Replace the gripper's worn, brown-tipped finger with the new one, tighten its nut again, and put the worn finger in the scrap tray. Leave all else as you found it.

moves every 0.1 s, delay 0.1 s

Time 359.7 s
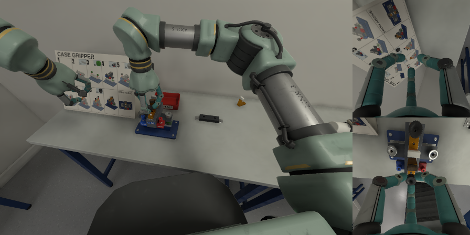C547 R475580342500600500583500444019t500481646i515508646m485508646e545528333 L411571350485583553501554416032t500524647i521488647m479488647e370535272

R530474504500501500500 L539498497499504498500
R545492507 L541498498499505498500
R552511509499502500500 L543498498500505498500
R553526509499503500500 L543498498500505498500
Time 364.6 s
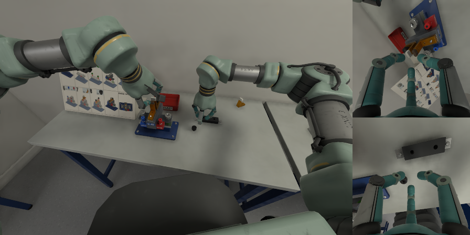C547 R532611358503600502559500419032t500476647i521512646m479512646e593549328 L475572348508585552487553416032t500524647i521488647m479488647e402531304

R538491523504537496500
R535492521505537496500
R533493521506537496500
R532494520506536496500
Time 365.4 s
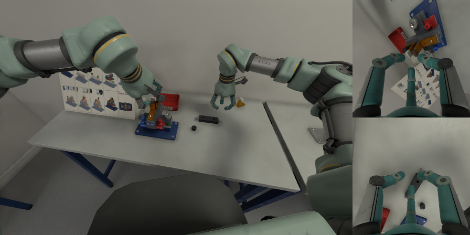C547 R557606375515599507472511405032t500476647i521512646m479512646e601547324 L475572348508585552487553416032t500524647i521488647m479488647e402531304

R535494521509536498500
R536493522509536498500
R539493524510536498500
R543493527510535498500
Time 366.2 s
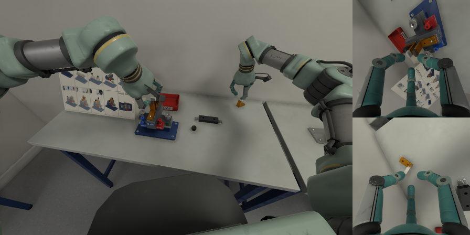C547 R587603395525596511413527458032t500476647i521512646m479512646e602548323 L475572348508585552487553416032t500524647i521488647m479488647e402531304

R514497508
R505497503
hold
hold
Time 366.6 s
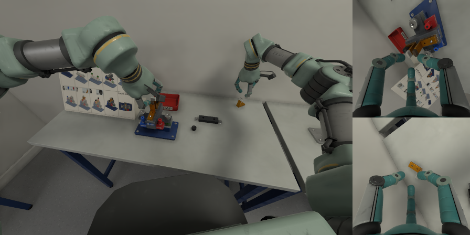C547 R592602398525596511413527460032t500476647i521512646m479512646e600548324 L475572348508585552487553416032t500524647i521488647m479488647e402531304

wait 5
R499498498
hold
hold
R499498498 L499506498t500502500i502499500m498499500
L499513498500499500500
L499519498
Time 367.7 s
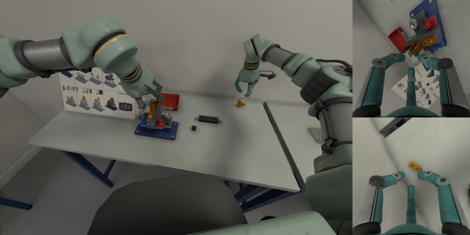C547 R592602398526596511413528460032t500476647i521512646m479512646e600548324 L475573348508585552487553416032t500524647i521488647m479488647e402531304

L500520499500498499500
L500517499
L499515498
L499512498
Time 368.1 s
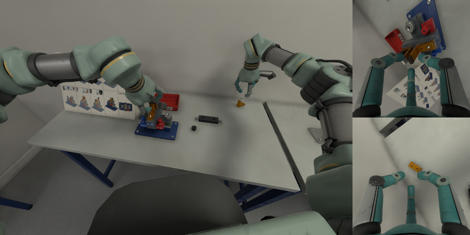C547 R592602398526596511413528460032t500476647i521512646m479512646e600548324 L475580348508585552488553416036t500526647i523487647m477487647e401536305

L499512498
hold
L499503499
hold
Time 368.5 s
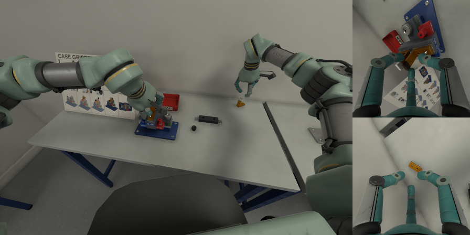C547 R592602398526596511413528460032t500476647i521512646m479512646e600548324 L475585348508585552489553416036t500526647i523487647m477487647e401538306

hold
hold
Li495503501m505503501
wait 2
Li494503500m506503500
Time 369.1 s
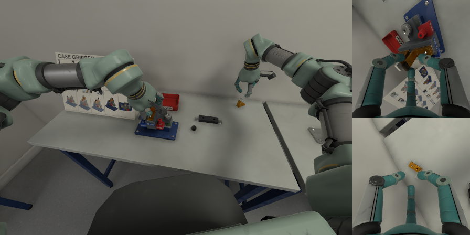C547 R592602398526596511413528460032t500476647i521512646m479512646e600548324 L475585348508585552489553416032t500526647i520489648m480489648e401539306

Li493504499m507504499
hold
Li492505497m508504497
Lm508503497
Li492503497
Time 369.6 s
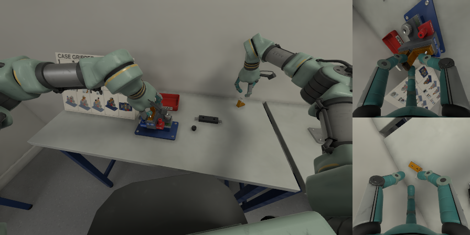C547 R592602398526596511413528460032t500476647i521512646m479512646e600548324 L475585348508585553489553416025t500526647i516492648m484492648e401538306

Li492502497
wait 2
L499495498
L499490498
L499486499
L500485499e501496500
L500485499e501497500
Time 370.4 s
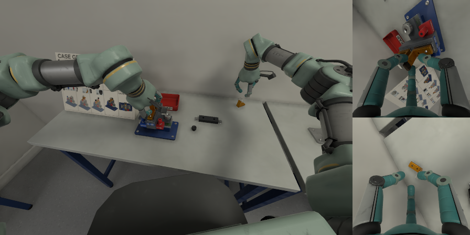C547 R592602398526596511413528460032t500476647i521512646m479512646e600548324 L475582347508585552489553416025t500526647i516493648m484493648e401537305

L500486499
L499490499
hold
hold
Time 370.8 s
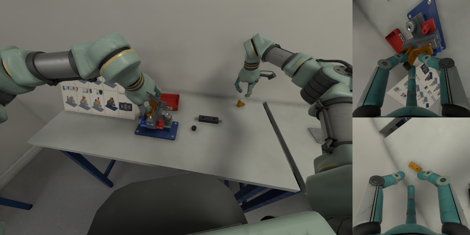C547 R592602398526596511413528460032t500476647i521512646m479512646e600548324 L475578348508585552489553416024t500526647i516493648m484493648e402535305

hold
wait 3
R498505498
R498514498
R498521497501500500500
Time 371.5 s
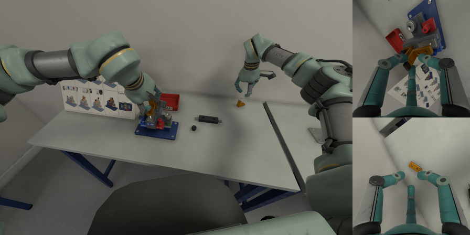C547 R592602398526596511413528460032t500476647i521512646m479512646e600548324 L475578348508585552489553416024t500526647i516493648m484493648e402535305

R498524498
R498522498501499501500
R498518498
R498511498
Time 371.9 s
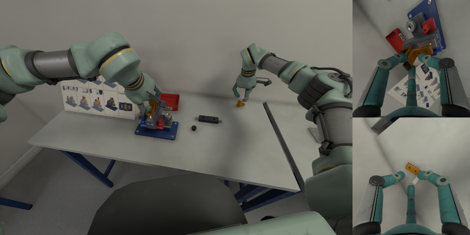C547 R591611398525596512413528460032t500476647i521512646m479512646e601553324 L475578348508585552489553416024t500526647i516493648m484493648e401535305

hold
hold
R499498498
hold
hold
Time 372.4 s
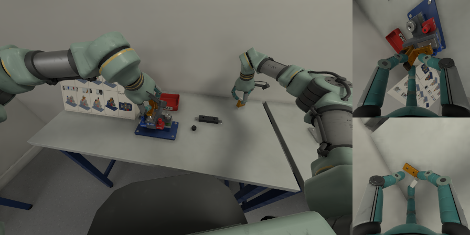C547 R591614398525596512413527459032t500476647i521512646m479512646e601555324 L475578348508585552489553416024t500526647i516493648m484493648e402535305

hold
Ri495497501m505498501
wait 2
Ri494497499m506496499
Ri494497499m506496499
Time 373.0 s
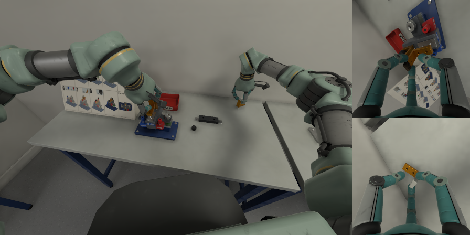C547 R591614398525596512413527459027t500476647i517510648m483510648e601555324 L475578348508585552489553416024t500526647i516493648m484493648e402535305

Rm506496499
Ri493498500m507497499
Ri492499499m509498498
Ri489499497m512499496
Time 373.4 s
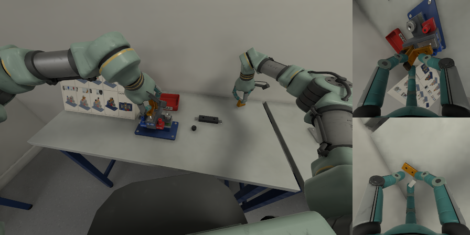C547 R591614398525596512413527459024t500476647i516508648m484507648e601555324 L475578348508585552489553416024t500526647i516493648m484493648e401535305

Ri487499495m514500495
hold
hold
R499489498m504499497 L496491499
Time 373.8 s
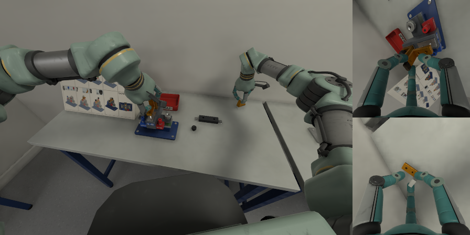C547 R591614398525596512413527459023t500476647i516508649m485507649e601555324 L475578348508585552489553416024t500526647i516493648m484493648e402535305

R499478498499499499500m505500497 L489484500500499500500
R498462498497491499500m507500497 L474484503500498500500
R495452497494482499500m513500496 L458491506500497500500
R489446495491473499500m513499495 L446501509500496500500
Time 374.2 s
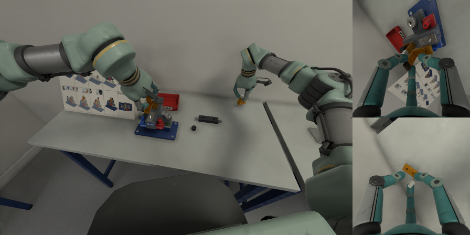C547 R591608397525596511414527457024t500476647i513508648m482508649e601551324 L471574348507585552489553416024t500526647i516493648m484493648e399532303

R483445493488468499500 L442507510500495500500
R479449491488465500500 L442512510500494500500e464520475
R478454490488464500500 L443514510500493500500
R477460489488464501500 L444516510500493500500
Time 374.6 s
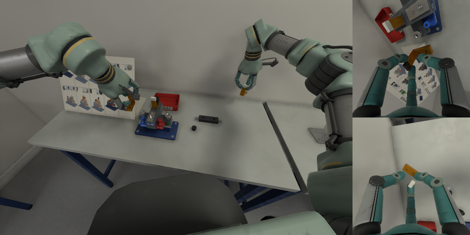C547 R587590396522597508437520425024t500476647i514508648m483509648e597538325 L452576352504585552494553415024t500526647i516493648m484493648e386536293

R475463489488464501500 L444517510500493500500
R473467488488464502500 L444518509500494500500
R472470488489463502500 L444519509501494501500
R472473488490463502500 L446519509501495501500
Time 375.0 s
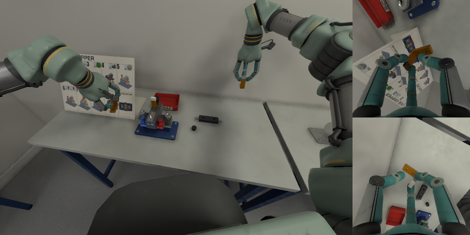C547 R578576392518598502476507403024t500476647i514508648m483509648e592528325 L432582356500585553501552415024t500526647i516493648m484493648e375543284

R472475488490463503500 L451518508501496500500
R472477487490463504500 L462513506500497500500
R472479487490464504500 L473509504
R472480487491464504500 L486504502
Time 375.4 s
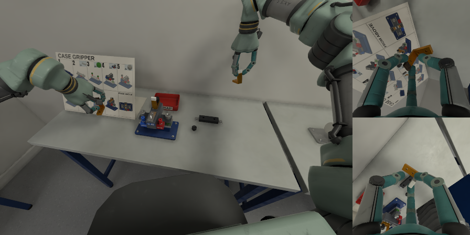C547 R568568388515599498522494403024t500476647i514508648m483509648e586521325 L414589359497585553506553415024t500526647i516493648m484493648e369548275

R472482487491463505500
R472483487491463506500
R471484487491463506500
R470484486492464506500
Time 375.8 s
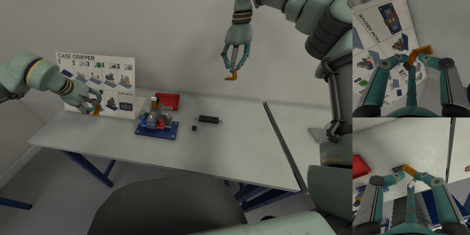C547 R557561384512599492563487424024t500476647i514508648m483509648e579515324 L410591360497585553506553415024t500526647i516493648m484493648e368549274

R470485486493463507500
R470486486493463508500
R470488486493463508500
R469489486493464508500
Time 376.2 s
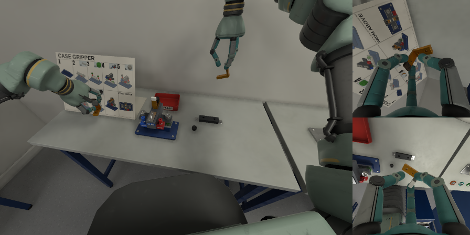C547 R546556379509599488591487461024t500476647i514508648m483509648e573511324 L410591360496585553506553415024t500526647i516493648m484493648e368549274

R470490486494466508500
R480493490496476506500
hold
hold
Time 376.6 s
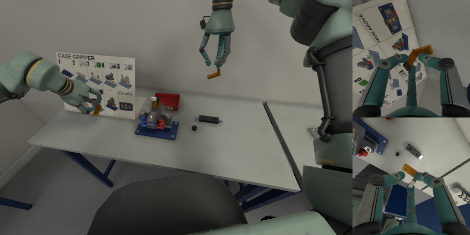C547 R536553375506598483600495502024t500476647i514508648m483509648e566508324 L410591360496585553506553415024t500526647i516493648m484493648e368549274

hold
hold
hold
hold
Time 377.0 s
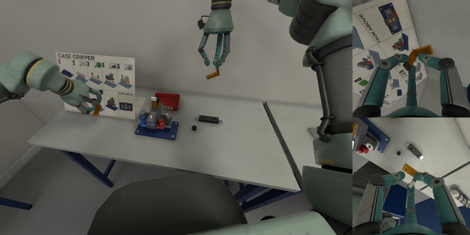C547 R535552375505598483600495504024t500476647i514508648m483509648e566508324 L410591360496585553506553415024t500526647i516493648m484493648e368549274

R503500497
L502498499
R503500498
hold
hold
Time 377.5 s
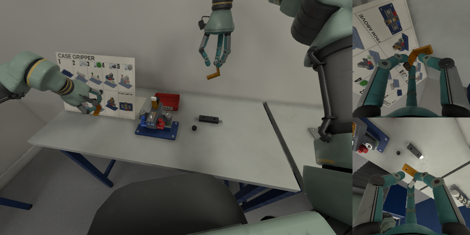C547 R536553374505598483600495504024t500476647i514508648m483509648e567508324 L410591360496585553506553415024t500526647i516493648m484493648e368549274

hold
R489497493498487503500
R477494488496474507500
R467492484495465509500
R465493484495464510500
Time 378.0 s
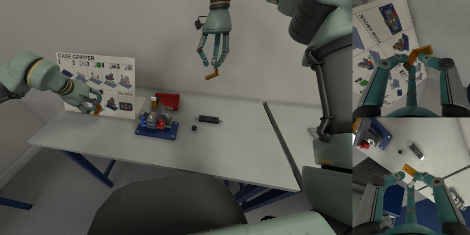C547 R532552373505598481598499518024t500476647i514508648m483509648e564508323 L410591360496585553506553415024t500526647i516493648m484493648e368549274

R463494483495464511500
R462495483495464512500
R461497482496464512500e476505504
R459499481496465513500
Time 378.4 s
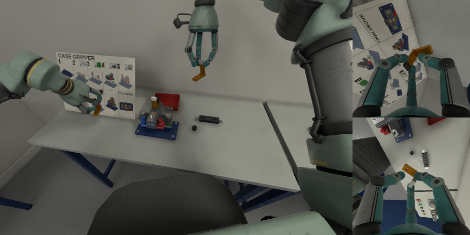C547 R519550367502597476580513559024t500476647i514508648m483509648e557506323 L410591360496585553506553415024t500526647i516493648m484493648e369549274

R456501480497465513500
R453504479497465513500
R449509477498466513500
R447515476498470512500
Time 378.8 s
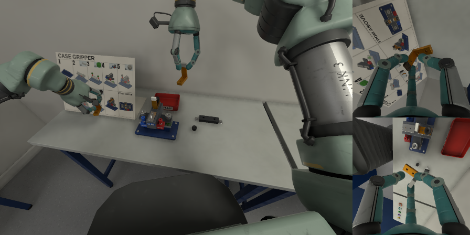C547 R503550361498596472544526586024t500476647i514508648m483509648e549508324 L410591360496585553506553415024t500526647i516493648m484493648e368549274

R448524477498480508500
R452533478499491504500
R462542483
R474546487
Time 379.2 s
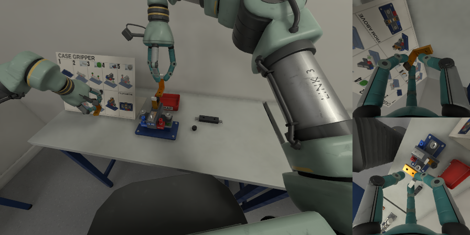C547 R484558353497595469515532594024t500476647i514508648m483509648e540514326 L410591360497585553506553415024t500526647i516493648m484493648e369549274

R487541493
R496531496
R501517498
hold
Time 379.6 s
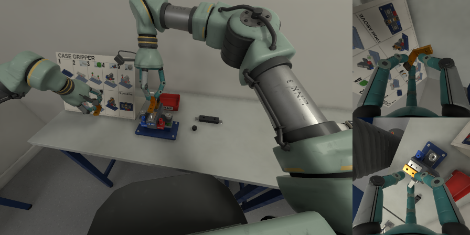C547 R476573349496595469515532594024t500476647i514508648m483509648e538523330 L410591360496585553506553415024t500526647i516493648m484493648e369549274

hold
hold
hold
hold
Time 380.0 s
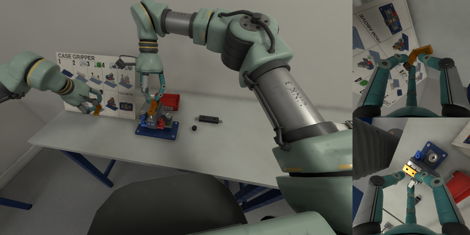C547 R476575349496595469515531594024t500476647i514508648m483509648e539524331 L410591360497585553506553415024t500526647i516493648m484493648e369549274

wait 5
R501500499
R500501499499500499500
R499503499498500499500
R499503499
R499503499498501499500
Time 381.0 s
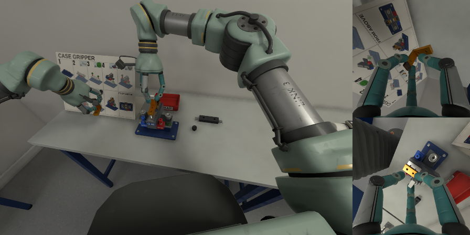C547 R476576350497595468515532593024t500476647i514508648m483509648e537525331 L410591360496585553506553415024t500526647i516493648m484493648e369549274

R500502499
R500502498499501499500
hold
hold
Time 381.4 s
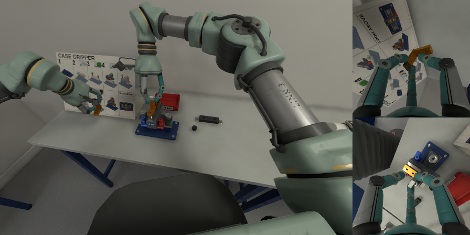C547 R475577350498594466517534593024t500476647i514508648m483509648e536526330 L410591360496585553506553415024t500526647i516493648m484493648e369549274

R502498499
hold
hold
hold
R501499498
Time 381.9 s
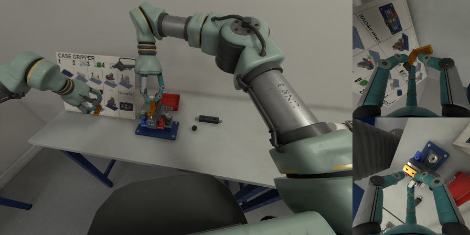C547 R475577350498594466517534592024t500476647i514508648m483509648e536526330 L410591360496585553506553415024t500526647i516493648m484493648e369549274

R501501498
R501502498500499499500
R502504498
R502504499
R502505499
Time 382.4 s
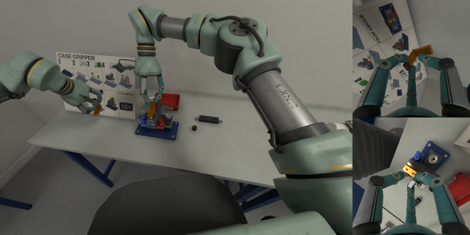C547 R475579350499594466517534593024t500476647i514508648m483509648e535526330 L410591360496585553506553415024t500526647i516493648m484493648e369549274

R502504499
R502504498
R502504498
R501505498
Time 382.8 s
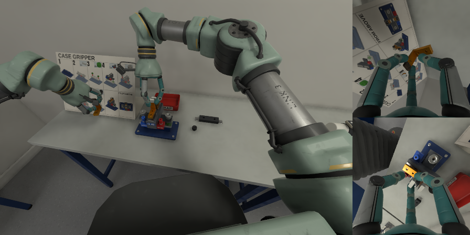C547 R475581350499594466516534593024t500476647i514508648m483509648e535527331 L410591360496585553506553415024t500526647i516493648m484493648e369549274

R501505498
hold
hold
hold
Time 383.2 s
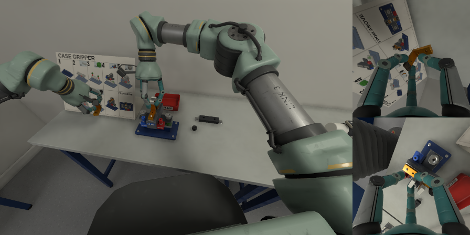C547 R475582350499594466517534593024t500476647i514508648m483509648e535529331 L410591360496585553506553415024t500526647i516493648m484493648e369549274

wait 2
Ri494499498m506499498
Ri499500500m501500500
Rt500498500i501501500m499501500
R502497499t500497500i502502500m498502500
R502490499t500495500i503502499m497502499
R503480499500501500500t500498500
R507470498501507498500t500502500
